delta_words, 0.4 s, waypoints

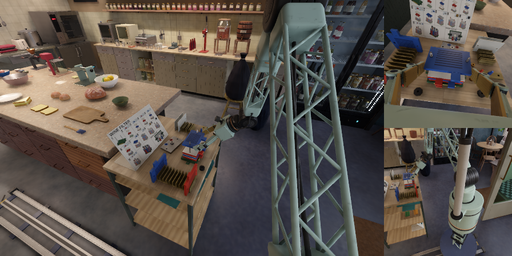R 53 679 779, -66 69 28, 38 -1 92, 150. Base. Head -16 37. Camera 1666, 0 60 80, 100 0 0

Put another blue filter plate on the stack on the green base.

R down 47 near 1 tipaway 0 close 9 B500500500 E501500
